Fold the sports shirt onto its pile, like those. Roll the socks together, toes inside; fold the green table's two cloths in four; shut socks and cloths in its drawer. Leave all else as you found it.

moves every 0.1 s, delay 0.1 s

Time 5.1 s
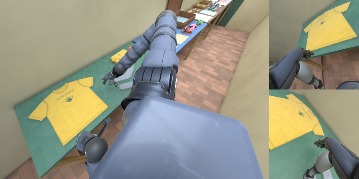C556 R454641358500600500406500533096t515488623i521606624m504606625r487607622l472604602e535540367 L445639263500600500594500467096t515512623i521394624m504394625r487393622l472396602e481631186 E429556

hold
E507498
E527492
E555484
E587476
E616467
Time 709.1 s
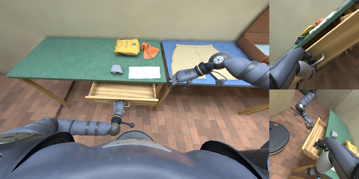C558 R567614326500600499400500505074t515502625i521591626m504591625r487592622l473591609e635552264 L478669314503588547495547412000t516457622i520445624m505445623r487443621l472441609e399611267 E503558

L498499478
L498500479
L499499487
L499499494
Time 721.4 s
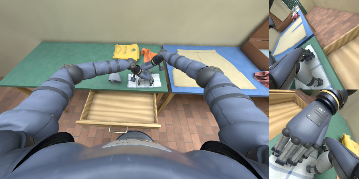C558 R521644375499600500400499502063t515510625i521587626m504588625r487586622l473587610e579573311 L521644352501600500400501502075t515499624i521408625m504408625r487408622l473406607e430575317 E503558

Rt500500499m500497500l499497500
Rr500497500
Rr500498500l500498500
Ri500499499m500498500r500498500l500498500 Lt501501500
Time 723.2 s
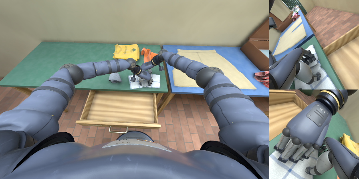C558 R521644375498600500400498502066t515506625i521586625m504588625r487585622l473585610e579573311 L521644352501600500400501502046t515482624i521421625m504420625r487422622l473419610e430575317 E503558

Rt501514499i500493500m500495500r500496500l499497499 Lt500511500
Rt500507499i500494500m500493500r500493500l499493500 Lt500508500i500498500
Rt500502500m500493500r500491500l500492500 Lt500506500
Rt500499500 Lt500499500i500501500r500503500l500504500
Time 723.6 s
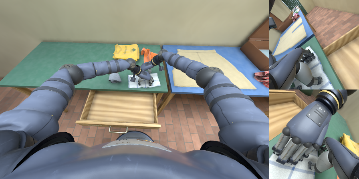C558 R521644375498600500400498502042t516522624i521577625m504582625r487580622l472581609e580573311 L521644352502600500400502502066t515494624i521413625m504413625r487413622l473411609e430575317 E503558

Rt500496501i500502500m500499500r500499500l500500501 Lt500490500i500504500m500502500r500505500l500506500
Rt500490501i500507500m500504500r500507500l501504500 Lt501482500i500507500m500503500r500505500
Rt500487501i500510500m500507500r500511500l501508500 Lt501478499i500509500m500505500
Rt500487500 Lt501484499m500505500r500503500l500502500
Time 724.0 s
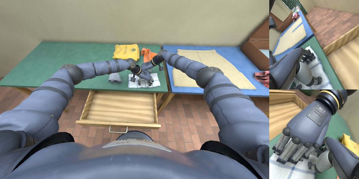C558 R521644375498600500400498502042t515521624i521577625m504579625r487576622l472578610e580573311 L521644352501600500400501502059t515489624i521416625m504415625r487417622l473417609e430575317 E503558

Rt500489500 Lt501492499i500505500m500505500r500506500l500505500
Rt500492499l499504500 Lt500498500i500504500m500505500r500508500l500507500
Rt500494500 Lt500501501m500504500r500507500l500507500
Rt500498500i500499500m500499500r500499500l499501500 Lt500502501m500503500r500505500
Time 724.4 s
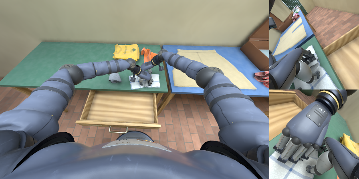C558 R521644375498600500400498502061t515508624i521584625m504584625r487585622l473585609e579573311 L521644352502600500400502502038t516475623i521423625m504421625r487423622l473421609e430575317 E503558

Rt500505500i500497500r500494500l500494500 Lt500503501i500501500m500501500r500501500l500501500
Rt500514500i500494500m500497500 Lt500508500i500497500m500498500r500496500l500495500
Rt501520499i500492500m500496500 Lt500513500i500494500m500495500r500491500l500493500
Rt501519498i500492499m500495499r500497500l500498500 Lt500513500i500493500m500494500r500491500l500493500
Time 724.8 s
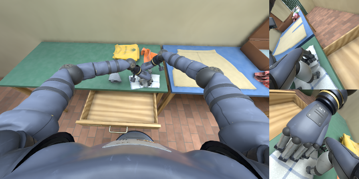C558 R521644375498600500400498502058t515509624i521582625m504583625r487580622l472582610e579573311 L521644352502600500400502502037t515476624i521424625m504423625r487426622l473424609e430575317 E503558

Rt501511499i500494500m500495500r500495500l500496500 Lt500512501i500494500l500494500
Ri500496500m500494500r500493500l500493500 Lt500509501i500496500
Rt500499500r500493500l500493500 Lt500508501i500498500r500499500
Rt500498501m500496500r500494500l500494500 Lt500503500i500501500m500501500r500501500
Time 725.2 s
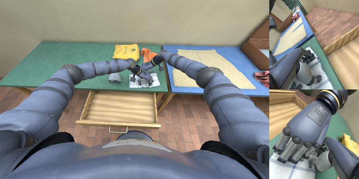C558 R521644375498600500400498502034t516526623i521574625m504577625r487575622l472577610e579573311 L521644352502600500400502502056t515488624i521417625m504417625r487418622l473415609e430575317 E503558

Rt499497501m500499500r500498500l500498500 Lt500495500i500502500r500505500l500505500
Rt499493501i500504500m500502500r500504500l500504500 Lt501486499i500506500m500502500
Rt499489501i500507500m500506500r500510500l500509500 Lt500497500i500501500m500501500
Rt500489500i500507500r500510500l500509500 Lt501491499i500505500m500503500r500503500l499503500
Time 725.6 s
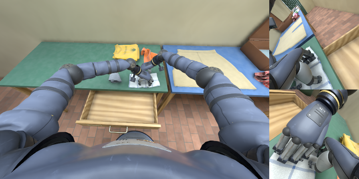C558 R521644375498600500400498502034t515525624i521573625m504575625r487571622l472573610e580573311 L521644352501600500400501502055t515488624i521418625m504418625r487421622l473419609e430575317 E503558

Rt500489500l500507500 Lt501488498i500508499m500506499r500504500l499504500
Rt500491500 Lt501491499i500506499m500505500
Lt500495500i500504500m500504500r500504500l500504500
Rt500495501 Lm500503501r500505500l500505500
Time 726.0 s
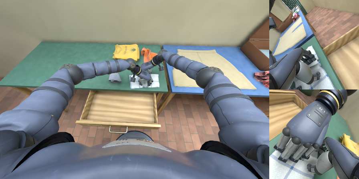C558 R521644375498600500400498502051t515514624i521580625m504580625r487581622l472583610e579573311 L521644352502600500400502502037t516476623i521426625m504423624r487425622l472423609e430575317 E503558

Rt500500501r500497500l500497500 Lt500502500i500501500
Rt501509500i500497500m500498500r500494500l500493500 Lt500504501i500499500m500501500r500500499l500501500
Rt501517499i500493500m500497500 Lt500507501i500497500m500497500r500494500l500494500
Rt501520497i500491499m500496499 Lt500508501i500495500m500496500r500492500l500492500
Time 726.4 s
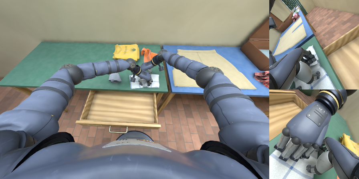C558 R521644375498600500400498502053t515512625i521579625m504580625r487578622l472580610e579573311 L521644352502600500400502502035t515476623i521426625m504426625r487429622l472428609e430575317 E503558

Rt501516497i500492499m500495499r500497500l500497500 Lt500508501m500496500l500493500
Rt500507499m500495500r500495500l500495500 Lt500508500i500498500
Rt500500501i500498500m500496500r500494500l500494500 Lt500507500
Rt499496502i500500501r500495500 Lt500507500r500499500
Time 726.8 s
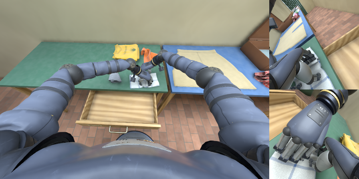C558 R521644375498600500400498502026t516531622i521570624m504574624r487573622l472575610e579573311 L521644352502600500400502502045t515482624i521422625m504422625r487422622l472419609e430575317 E503558

Rm500498500r500497500l500497500 Lt500501500r500503500l500504500
Rt499494501i500502501m500500501r500501500l500501500 Lt500492500i500503500m500502500r500505500l500506500
Rt500491501i500504500m500503501r500506500l500506500 Lt501485499i500506500m500503500
Rt500489501i500506500m500505501r500508500l501508500 Lt501480497i500509499m500505499
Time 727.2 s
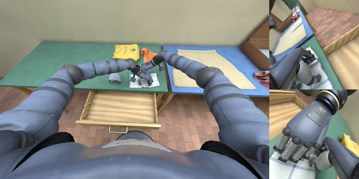C558 R521644375498600500400498502027t515529623i521570625m504572625r487569622l472570610e579573311 L521644352502600500400502502048t515485624i521422625m504422625r487424622l472422609e430575317 E503558

Rt500490501l501507499 Lm500504499r500503500l500502500
Rt500491501 Lt500493499m500504499r500504500l500504500
Rt500492500 Lt500501501i500502500m500503500r500505500l500505500
Lt500505502i500500501r500504500
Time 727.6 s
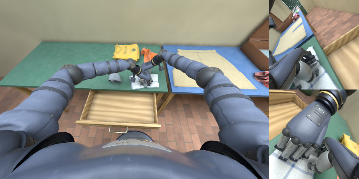C558 R521644375498600500400498502042t515519624i521576625m504576626r487576622l473578609e579573311 L521644352502600500400502502023t516466621i521430624m504427624r487428622l472426609e430576317 E503558

Rt499500500m500499500r500497500l500496500 Lt500505502m500501501
Rt500510499i500497500m500498499r500495500l500494500 Lt500506502i500499501m500499501r500499500l500499500
Rt501517498i500494499m500496499r500495500 Lt499509502i500497501m500498501r500495500l500495500
Rt501520497i500492499m500495499 Lt499511501i500495500m500497500r500494500l500493500
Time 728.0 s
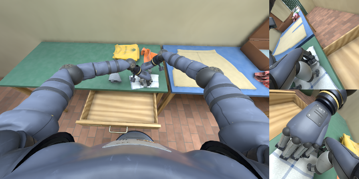C558 R521644375498600500400498502044t515517624i521576625m504576625r487574622l473576609e580573311 L521644352502600500400502502025t516470623i521430625m504429625r487432622l472430609e430576317 E503558

Ri500493499r500498500l500498500 Lt499511501r500495500
Rt500505500i500497500m500497500r500497500l500497500 Lt500510501i500496500
Rt500498501m500497500r500495500l500495500 Lt500508500i500499500
Rt500495501 Lt500507500
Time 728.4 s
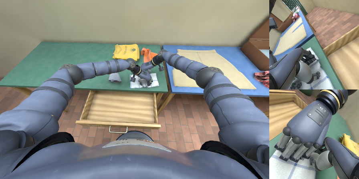C558 R521644375498600500400498502019t516536622i521568624m504571624r487570622l473572609e579573311 L521644352502600500400502502037t515478624i521426625m504426625r487426622l472423609e430575317 E503558

Rt500496501r500496500l500496500 Lt500506500
Rt500496501
Ri500501501 Lt501501500r500503500l500503500
Rt500496501 Lt501494500i500503500m500501500r500505500l500505500
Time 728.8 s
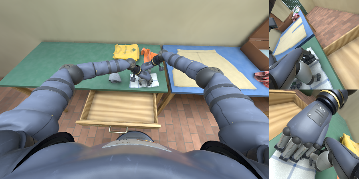C558 R521644375498600500400498502022t516531623i521568624m504569624r487565622l473567609e579573311 L521644352502600500400502502042t515483624i521425625m504426625r487425622l472423609e430575317 E503558

Lt501488499i500505500m500503500
Rr500499500 Lt501486498i500506499m500503499
Rm500500501 Li500505499m500503499r500503500l500503500
Lt500497500m500503500r500504500l500504500
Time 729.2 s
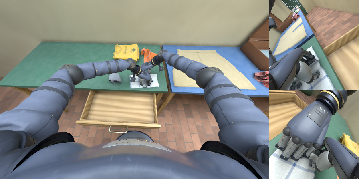C558 R521644375498600500400498502024t516529623i521568625m504569624r487564622l473567609e580573311 L521644352502600500400502502027t515471623i521430625m504428625r487430622l473428609e430575317 E503558

Lt500502501i500501500
Rl500499500 Lt500504502r500503500l500503500
Li500500501r500502500l500502500
Rt499498501r500501500l500500501 Lt500504501r500501500
Ri500499500m500499500r500504500l500504500 Lt499505501i500498501r500496500l500497500
Rt500501500i500498500r500499500l500499500 Li500499500
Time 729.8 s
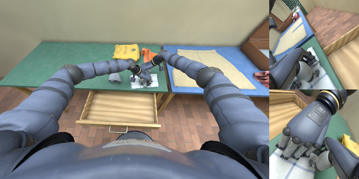C558 R521644375498600500400498502025t516529624i521569625m504569625r487564622l473566609e580573311 L521644352502600500400502502024t516470623i521432625m504431625r487435622l473433610e430575317 E503558

R500502500500500501500t500506499i500496499m500497499 Li500500501r500499500l500499500
Rt501511497i500493498m500496499r500496500l500496500 L500502500500500499500t500499500i500501500r500504500l500504500
Rt501515496i500492498m500495499 Lt501493499i500505499m500502500
R500501500 Lt501486497i500508498m500504499
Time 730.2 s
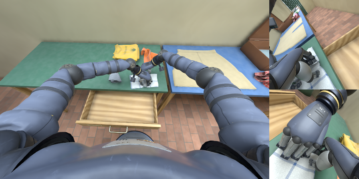C558 R521644375497600500400497502017t515533623i521565624m504566625r487563622l473565609e580573311 L521644352502600500400502502026t515472624i521432626m504431625r487433622l473431610e430576317 E503558

Ri500496499m500497499r500498500l500498500 Lt501485496i500508498
Rt500504499i500497500m500497500r500498500l500498500 L500501500t501488496i500506498m500504499r500502500l500502500
Ri500496500r500498500l500498500 Lt501493498i500504499m500503500r500503500l500503500
Rt500504499m500497500r500498500l500498500 Li500504499m500503500
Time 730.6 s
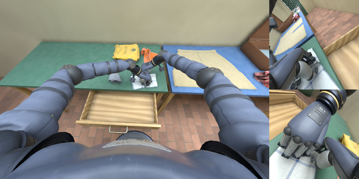C558 R521644375497600500400497502003t516543620i521560623m505562624r487561622l472563609e580574310 L521644352503600500400503502007t516459621i521439624m504435624r487436622l473434610e430576317 E503558

Rt500505499i499495499r500498500l500498500 Lr500502500
Rt500506498m500497499r500497500l500497500 Lt500495499i500505499m500502500r500502500l500502500
Ri500494498m500497499 Lm500502500r500502500
R500500500500500501500t501507498i500494498m500497499r500498500l500498500 Lt501494498i499506499r500502500
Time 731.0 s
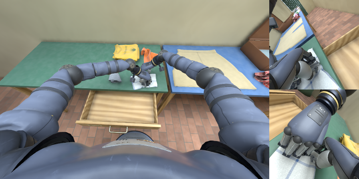C558 R521644375497600500400497502002t516543621i521559624m504560624r487558622l472560609e580574310 L521644352503600500400503502005t516458621i521439624m504438624r487439622l473437610e429576317 E503558

Lt501493498m500502500r500502500l500502500
Li499507499r500502500
Rm500497499r500499500l500499500 Lm500503499
Rt500507497i500493498 Lt501492497i500507498r500502500l500502500
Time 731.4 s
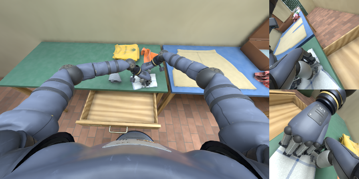C558 R521644375496600500400496502000t516544621i521559624m504559624r487556622l472558609e580574310 L521644352503600500400503502004t516459622i520440625m504439624r487441622l473440610e429576317 E503558

Lt501491497i500508498m500503499r500502500
R500499501r500499500 L500500501
R500495501 L500496500
R500491500 L500491500m500503499r500502499l500501500e498493502
R500488500i499493498 L500488500500500499500t501490496i500508497e496491502
R500488500l500499500 L500488500
